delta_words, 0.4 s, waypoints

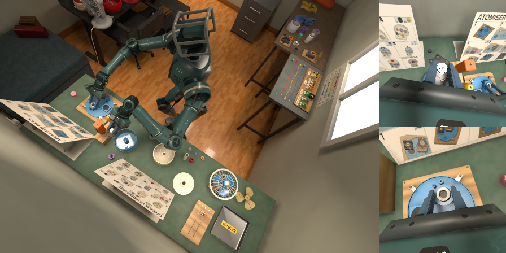R -457 1214 642, -37 74 -57, -84 0 54, 39. L -247 982 370, -51 75 -43, -64 0 77, 25. Base. Camera 1273, 17 91 39, 98 -18 0

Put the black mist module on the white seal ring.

R right 4 up 44 away 18 cw 1 L left 42 up 14 away 41 cw 1 close 25 B500500500
